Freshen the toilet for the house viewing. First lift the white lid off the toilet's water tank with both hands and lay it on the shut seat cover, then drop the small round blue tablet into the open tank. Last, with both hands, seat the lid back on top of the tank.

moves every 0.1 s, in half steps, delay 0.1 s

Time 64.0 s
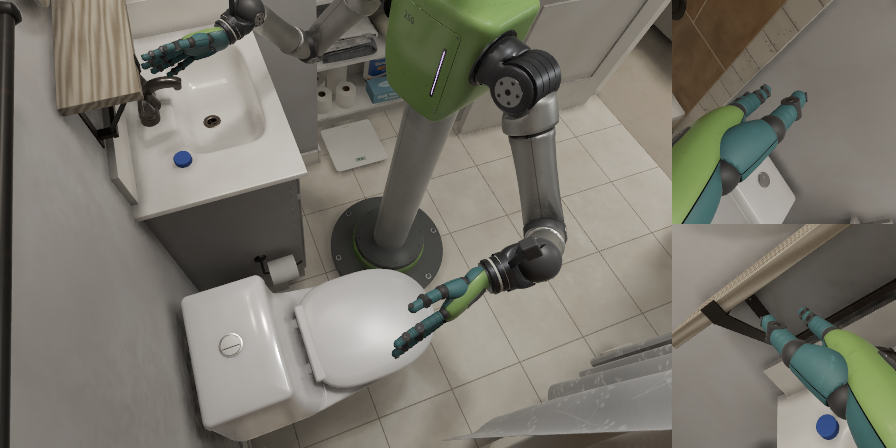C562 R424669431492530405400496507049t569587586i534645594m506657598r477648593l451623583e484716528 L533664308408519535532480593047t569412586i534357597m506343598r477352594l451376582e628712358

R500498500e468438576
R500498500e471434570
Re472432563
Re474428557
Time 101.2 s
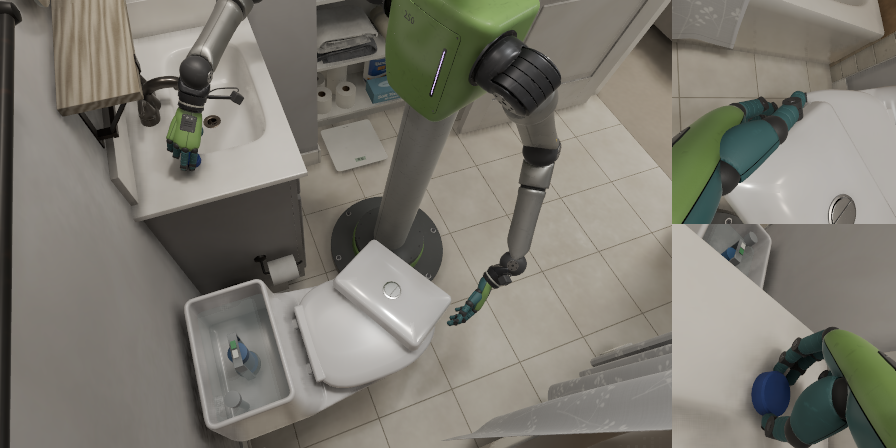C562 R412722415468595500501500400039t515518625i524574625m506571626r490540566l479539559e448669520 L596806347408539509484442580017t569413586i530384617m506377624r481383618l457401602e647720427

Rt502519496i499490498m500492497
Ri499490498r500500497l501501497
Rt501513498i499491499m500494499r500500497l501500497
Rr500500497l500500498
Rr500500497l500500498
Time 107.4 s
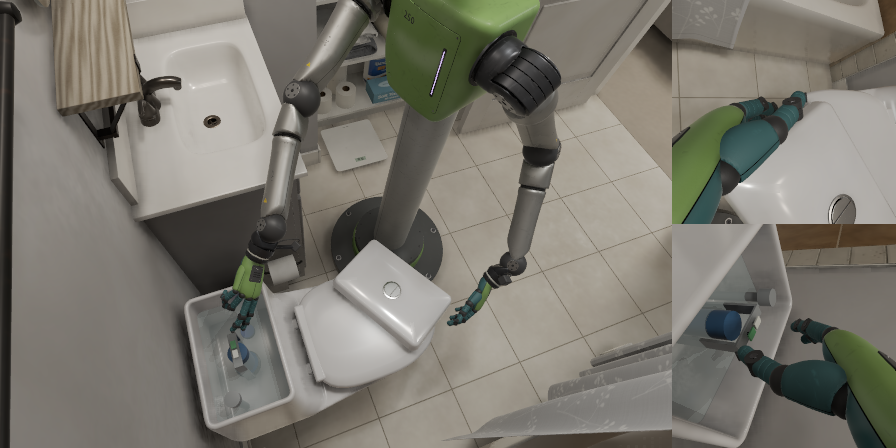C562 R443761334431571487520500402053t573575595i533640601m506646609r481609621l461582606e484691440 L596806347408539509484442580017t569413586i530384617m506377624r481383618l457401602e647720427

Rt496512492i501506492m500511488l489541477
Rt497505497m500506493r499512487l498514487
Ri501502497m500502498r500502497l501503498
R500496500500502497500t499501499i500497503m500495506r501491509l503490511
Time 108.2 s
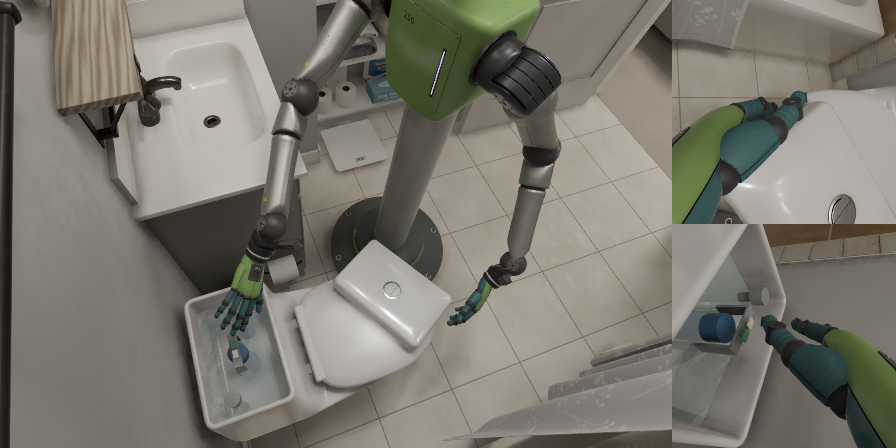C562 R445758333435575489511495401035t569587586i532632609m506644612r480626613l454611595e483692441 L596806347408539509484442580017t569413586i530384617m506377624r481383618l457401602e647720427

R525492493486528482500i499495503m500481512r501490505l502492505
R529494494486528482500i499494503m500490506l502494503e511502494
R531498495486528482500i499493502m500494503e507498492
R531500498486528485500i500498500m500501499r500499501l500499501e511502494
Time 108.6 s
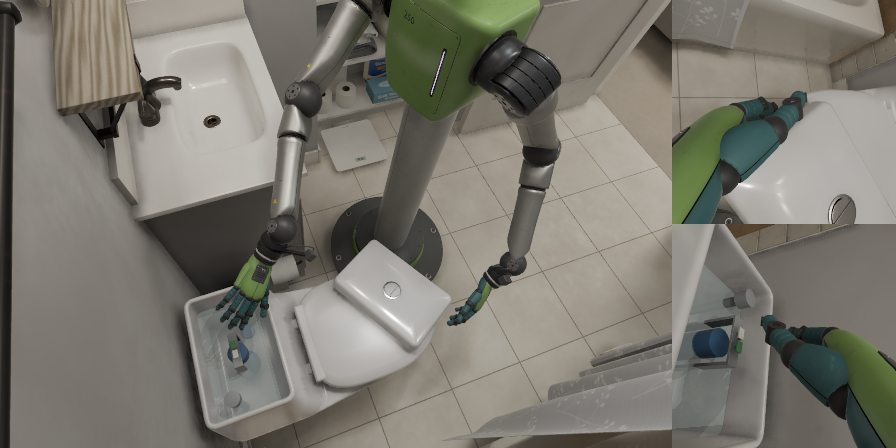C562 R450757332443582493491485401022t569587586i531622616m506626623r481617618l457601601e485692440 L596806347408539509484442580017t569413586i530384617m506377624r481383618l457401602e647720427

R534504498486528485500t499501500i501507494m500498501r500497502l500498501e514504493
R535506499486528482500t497502499i500499500m500495502r501495502l501496502e515502492
R536506502486530482500t495504499i499495502m500494503r501494502e515504492
R534508503486530482500t494504498m500495502l501497501
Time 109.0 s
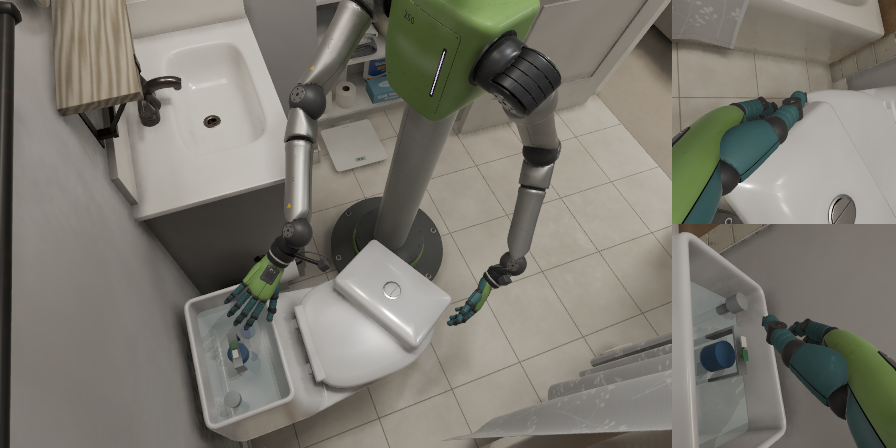C562 R459758332454589496465477409016t566590586i531620615m506621625r481612620l458597603e489693438 L596806347408539509484442580017t569413586i530384617m506377624r481383618l457401602e647720427

R536510505486528482500t503498501i500496502m500503499r499504498l499502499
R536510505486526482500i500498501m500504498e511506496
R536512508486528482500e511504496
R536514510486528482500e513510501
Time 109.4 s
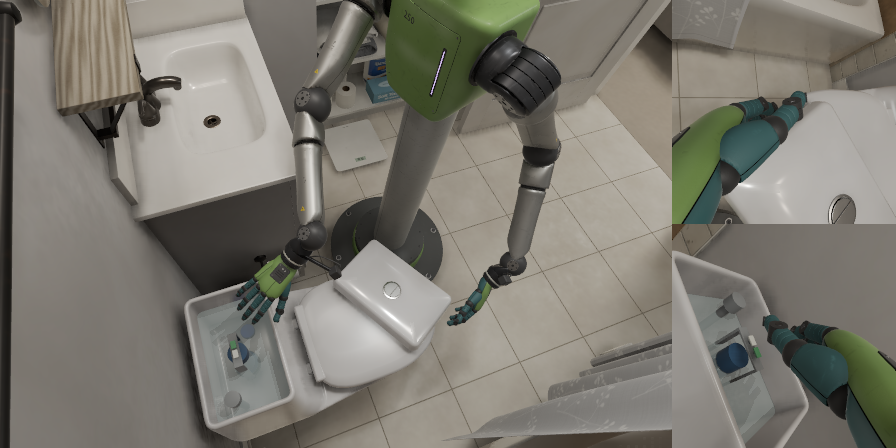C562 R467760333466594494443474422017t568588587i530616617m506624624r481616618l457598603e492695438 L596806347408539509484442580017t569413586i530384617m506377624r481383618l457401602e647720427

R536516513486528482500
R536516513486528482500
R538516514486526480500e507510504
R536518516486526480500e502510507
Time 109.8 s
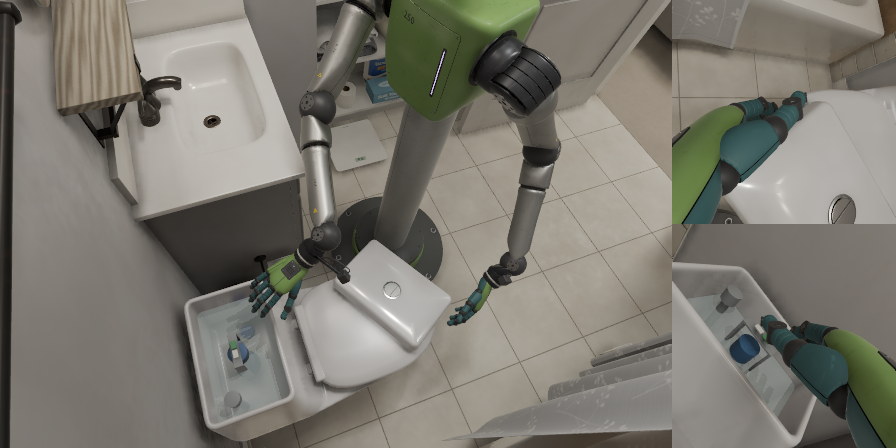C562 R476764336478597489425476439017t569588587i530616617m506624624r481616618l457598603e494699439 L596806347408539509484442580017t569413586i530384617m506377624r481383618l457401602e647720427

R534520519487526481500e506516511
R537520522486526480500e505520515
R536520523486526480500e498516514
R536522526484524478500e498516517
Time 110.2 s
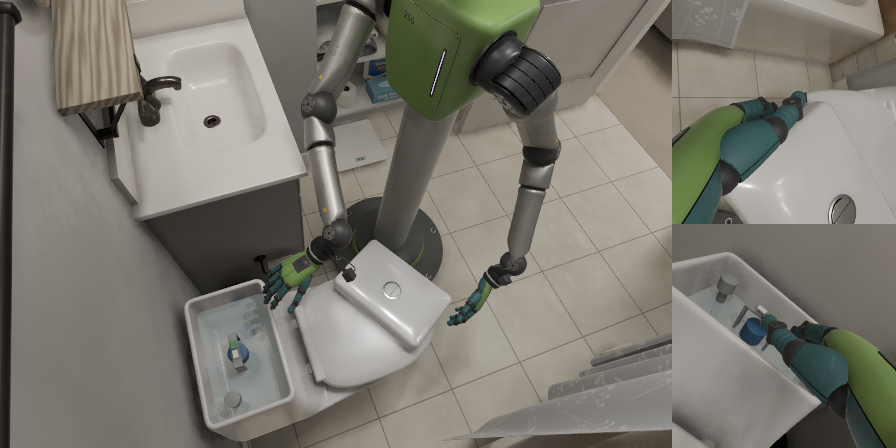C562 R484768341490598482411483457017t569588587i530616617m506624624r481616618l457598603e495702442 L596806347408539509484442580017t569413586i530384617m506377624r481383618l457401602e647720427

R537522524484524478500e501524523
R536526529486524477500e502524525
R533524529484522478500e495520524
R535526530483522477500e493520529
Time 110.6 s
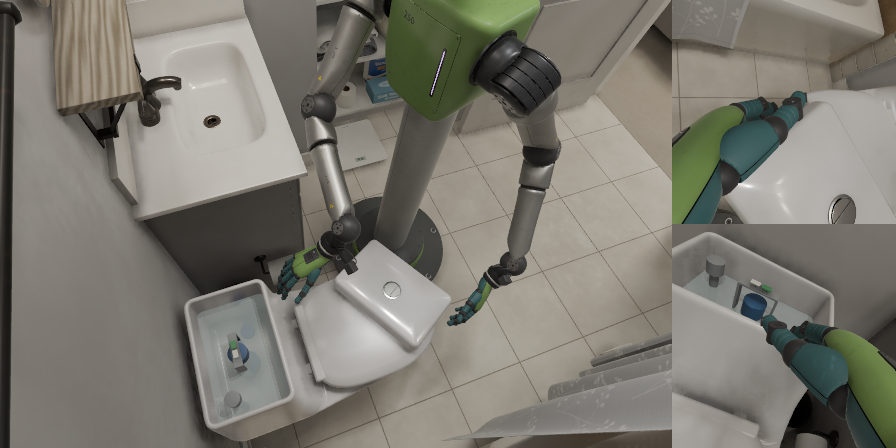C562 R492773345501596472404494474017t569588587i530616617m506624624r481616618l457598603e495706446 L596806347408539509484442580017t569413586i530384617m506377624r481383618l457401602e647720427

R535528533484522476500
R535528533484520476500
R532528536484520476500e493524539
R534530537483520474500e488518538
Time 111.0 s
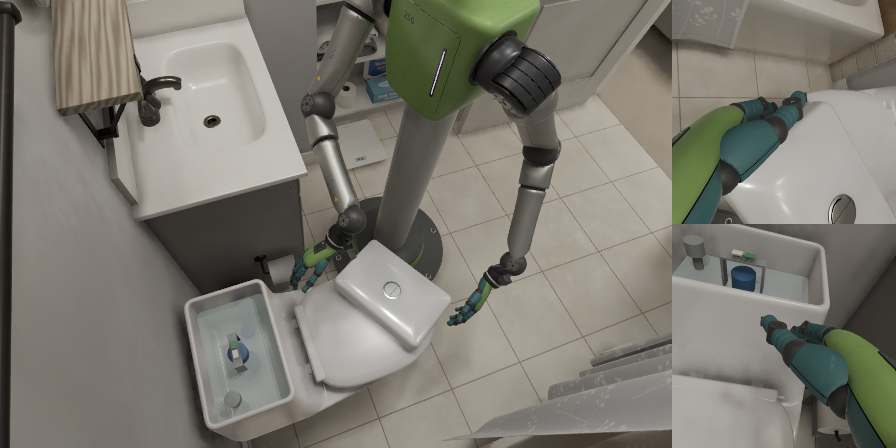C562 R501779353514590458401512492017t569588587i530616617m506624624r481616618l457598603e493713455 L596806347408539509484442580017t569413586i530384617m506377624r481383618l457401602e647720427

R532532539481518476500e500530548
R533534542481518476500e512540559
R531534540483518474500
R531536543481516473500
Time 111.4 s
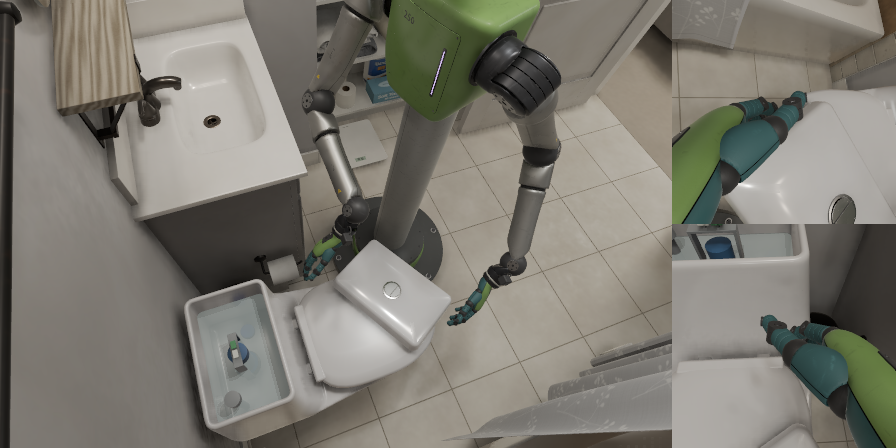C562 R507785360522581445404528501017t569588587i530616617m506624624r481616618l457598603e494719464 L596806347408539509484442580017t569413586i530384617m506377624r481383618l457401602e647720427

R530538545480516474500
R527540545480516474500
R528540543480514474500
R528544543478514473500
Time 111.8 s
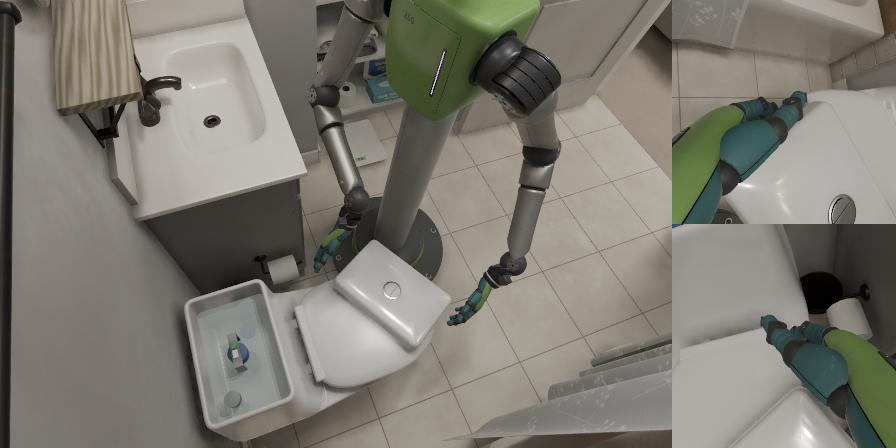C562 R514792369530566431412547507017t569588587i530616617m506624624r481616618l457598603e498726477 L596806347408539509484442580017t569413586i530384617m506377624r481383618l457401602e647720427

R526546544478514473500e550530568
R520546538481514476500e565530562
R519548533482512479500e565522547
R514544523486512482500e556516527
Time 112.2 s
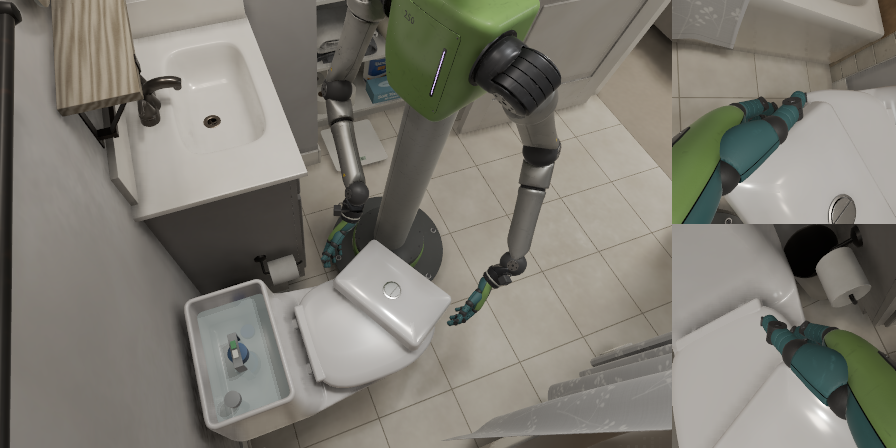C562 R520803378533546418425566507017t569588587i530616617m506624624r481616618l457598603e511733493 L596806347408539509484442580017t569413586i530384617m506377624r481383618l457401602e647720427

R509534514491510486500e543510511
R506520505494506492500e530506502
R502510501
R500502500
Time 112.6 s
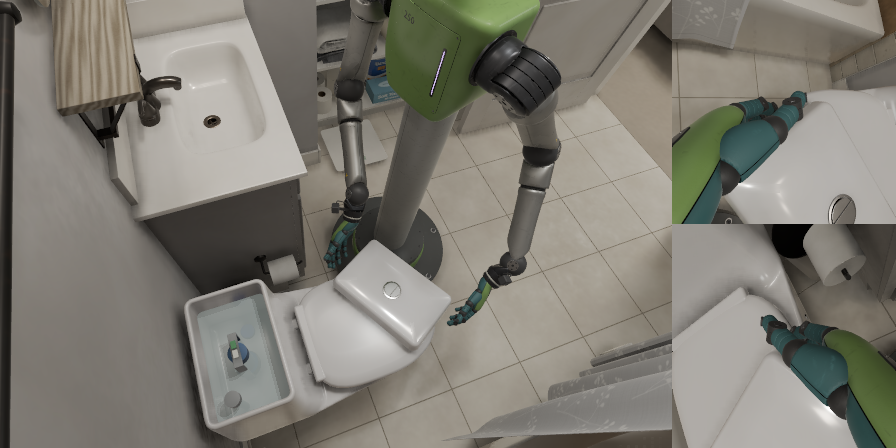C562 R521808380532540414430571507017t569588587i530616617m506624624r481616618l457598603e518734495 L596806347408539509484442580017t569413586i530384617m506377624r481383618l457401602e647720427

hold
hold
R498506499 L497506497
R500514497 L491516492497498500500
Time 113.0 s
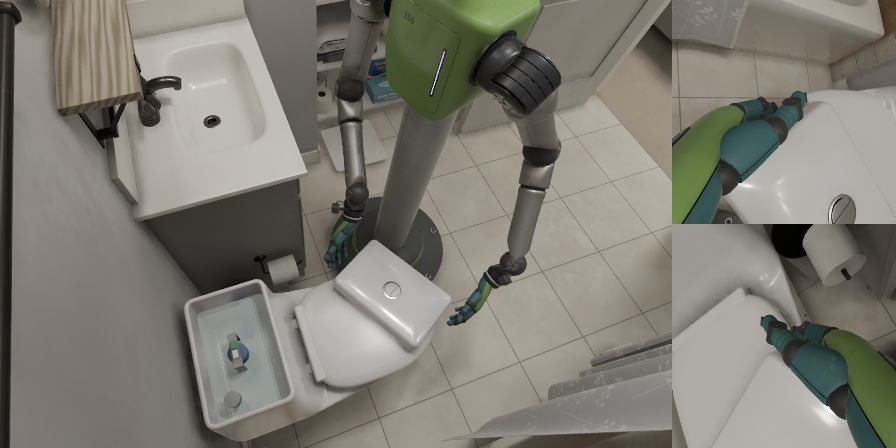C562 R521808380532540414430571507017t569588587i530616617m506624624r481616618l457598603e518734495 L596807347408539509484442580017t569413586i530384617m506377624r481383618l457401602e646720427

R500522494 L485526487494496500500
R498530496 L480536483494496500500
R497536495501502498500 L475542480494496500500
R498536490 L470546482493494499500
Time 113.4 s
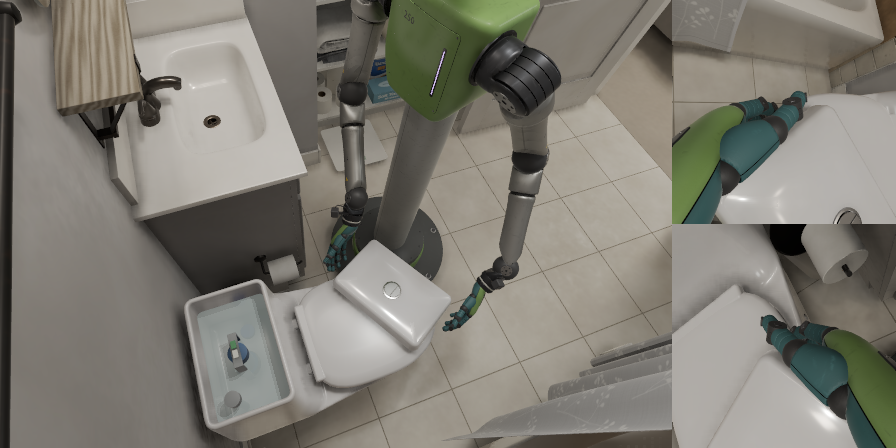C562 R521813379532540414430571507017t569588587i530616617m506624624r481616618l457598603e520734492 L592813344408538506482445582017t569413586i530384617m506377624r481383618l457401602e640724425

R506530487 L470536492493494499500
R514518483e512496468 L475520505
R521506482500500500500e504496474 L477510514
R521498482e502496480 L477502517502502501500
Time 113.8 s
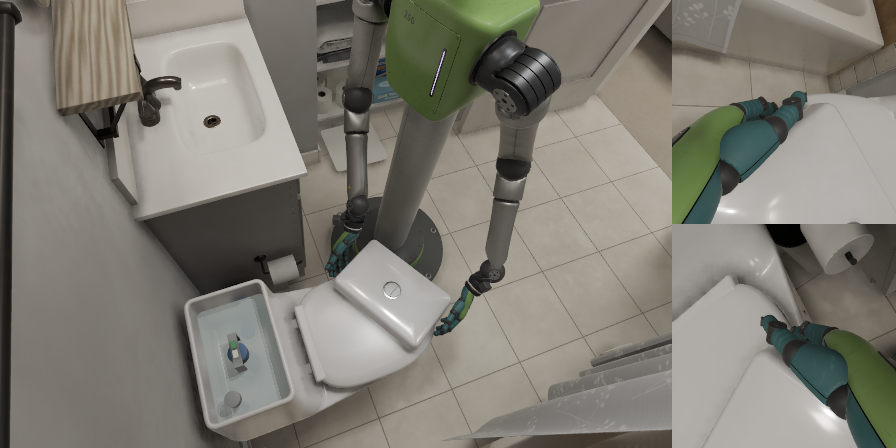C562 R523819375532540414431572507017t569588587i530616617m506624624r481616618l457598603e523734485 L586819343408539502480448583017t569413586i530384617m506377624r481383618l457401602e630729422

R520496486498498499500e502498489 L477500517
R519494487495498496500e502498491 L477500517502504504500
R522490484e504498493 L474500520505506507500r500504502
R527490481495498493500i499496502 L470500522m500506503r500507504l500502502
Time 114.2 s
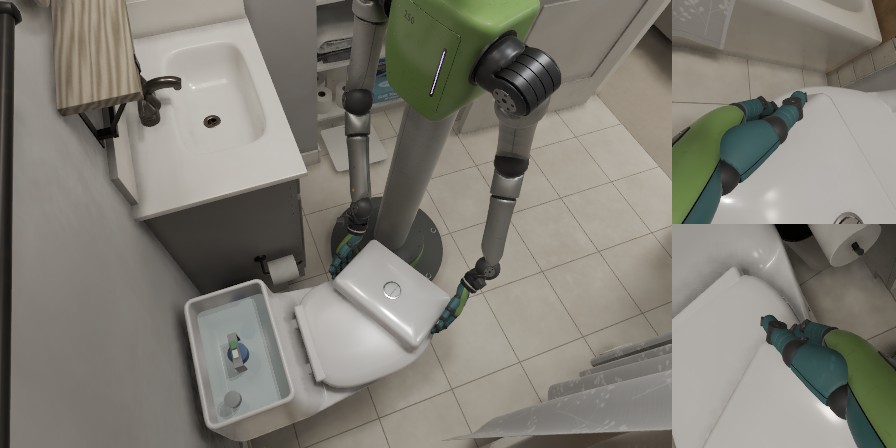C562 R526818373532539414431572507019t569588587i531620615m506624624r481618618l457602601e523733482 L584819345408539502480448583021t569413586i530382616m506371621r481377615l457399601e629729424

R527490481494498492500i498494503l500495502 L467502522506506508500i500503501m500509504r500510505l501504503
R528488480i497492504r500497502l500493503 L466502521i500504502m500511505r500512506l501506504
Ri497491504m499498501l500491504 L466502521i500506503m500513506r500514506l501509505
R526490480492498491500i497489505r500495503l500490505 Li500507504m500515507r501516507l501511505
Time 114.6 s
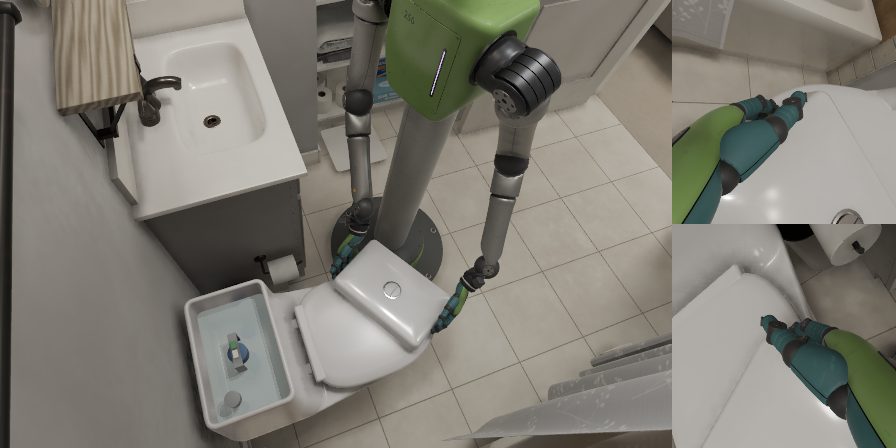C562 R526818373532540414430571507021t569588587i532622614m506626623r481620617l458604599e524733482 L583819346408540502480449584024t569413586i530380615m506369620r481375615l456394599e629729425

Ri496488506l499489505 Li500508504m500516508r501518507l502512506
Ri496487506m500497502r499494503l499488506 Li500508504m500517508r501519508l502513506
Ri496486507r499494503l499488506 Li500509504m500518508r501520508l502513505
R527488478i496485507m500497501r499494503l500487506 Lm499519508r501520508l502513505
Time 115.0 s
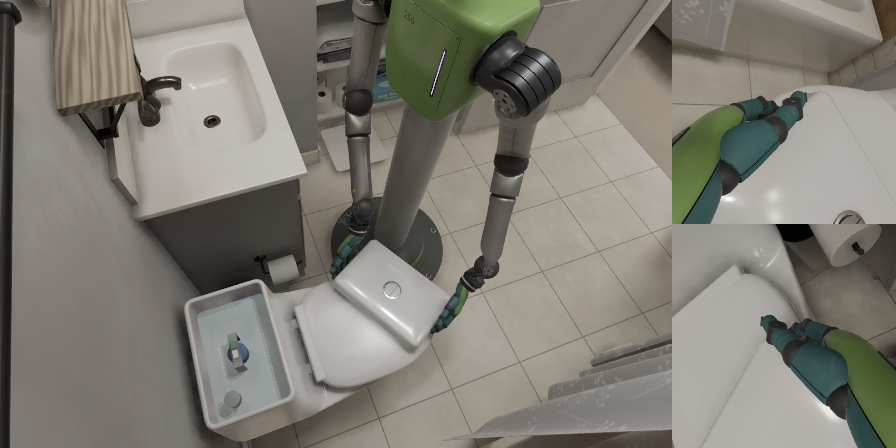C562 R526818373532541415430571507020t569588587i532621615m505625624r481618618l457603600e524733482 L583819346409540502479450584022t569413586i530381616m506370621r481378615l456398601e629729426

Ri496485506l500487505 Li500509504m500520508r501521508l503512505
R535486475i495484506r499495502l500486505 L460500524509508514500m500520508r501522508l503511505
R541484472489498488500r499495502 Lm500521508r501523508
R545482470i495484506l500487505 L458500524i501508503m500521508r501523508
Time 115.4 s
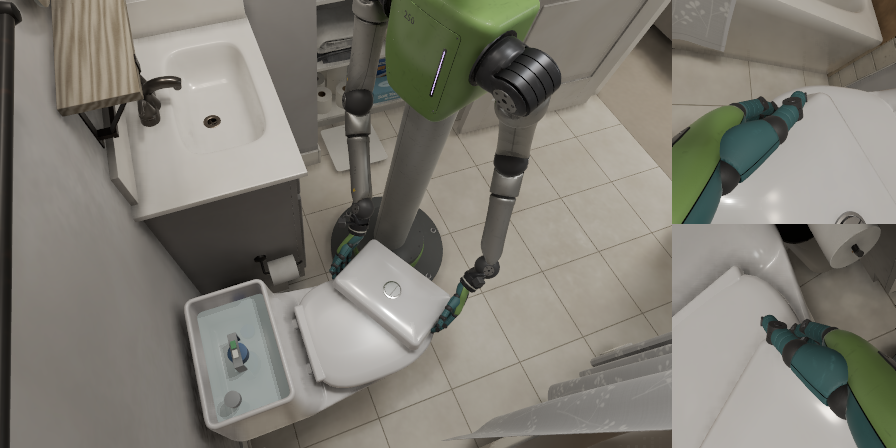C562 R526818374532541415429570507018t569588587i531619615m505622624r481617619l457601602e524733482 L584820345409541502479450584020t569413586i530383617m505372622r481379616l456401602e629729426

R545482467489498485500i495483507m500500501 L455500524i501509503m500522508r501524508
Ri495481507l500486505 Lm500522508r501525508
R543480466488500484500i495480508m500499500r499494502 L455498524m500523508
R544478464i495479508m500499500l500485505 Lm500523508r502525508l504510504
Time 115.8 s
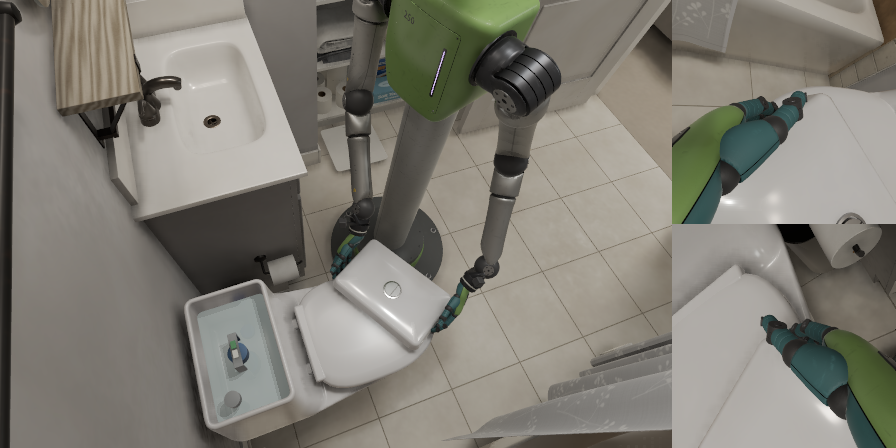C562 R526818373533542415429570507019t569588587i531620615m505624625r481617618l457601601e524733482 L584820345409541501478450584019t569413586i530384617m505373622r481380617l456401602e629729426

R544476464486498482500i495479508 L453498523510510516500m500524508r502526508
R544476462i495477508r499493503l501483506 Lm500524509
R544474462486498485500i495476508 L453496520i500507503m501525509r501518505
R543470460i495475509m501499501l501483506 L455492521r501517505
